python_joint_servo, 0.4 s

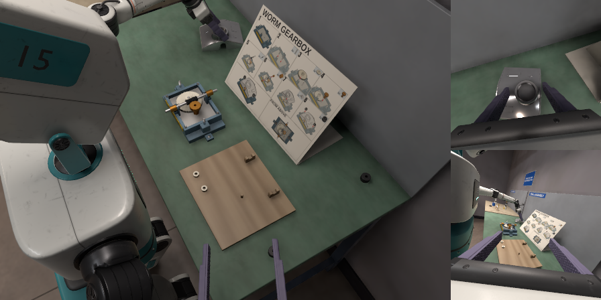R joints -31 34 64 134 -45 81 -55, 280 -266 234, 47 87 -12, 88 -45 14, 128. L joints 92 54 -101 39 -66 57 -30, 666 556 55, 52 -9 -85, -16 -99 0, 90. Torso joints 338. Base. Camera 161 -445 936, 25 48 -84, 88 -48 -2
right.servo_j([-0.534, 0.598, 1.126, 2.344, -0.784, 1.421, -0.961])
right.gripper.move(0.128)
left.servo_j([1.612, 0.938, -1.769, 0.675, -1.152, 0.991, -0.527])
left.gripper.move(0.090)
torso.move(0.338)
base.move(0.000, 0.000, 0.000)

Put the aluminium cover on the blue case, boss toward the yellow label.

left.servo_j([1.612, 0.938, -1.769, 0.673, -1.154, 0.990, -0.528])
left.gripper.move(0.053)
